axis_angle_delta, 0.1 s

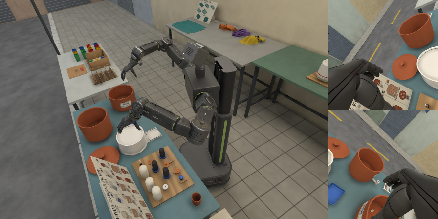R 529 -236 1094, 5 -1 -100, 98 20 5, 81, tips 13 -10 103, 18 89 104, 3 90 105, -11 90 102, -24 88 86. L 520 298 1093, 0 0 -100, -98 17 0, 81, tips 13 10 103, 18 -89 104, 3 -90 105, -11 -90 102, -24 -88 86. Base. Camera 336 1048 1858, -2 -75 -66, -99 12 -11

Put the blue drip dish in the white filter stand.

right position: -0.8 -0.4 -0.2; rotation: 0.10 0.91 -0.41 3.3; thumb: 0.0 0.0 0.0; index: 0.0 0.0 0.0; middle: 0.0 0.0 0.0; ring: 0.0 0.0 0.0; little: 0.0 0.0 0.0
left position: 0.0 0.0 0.0
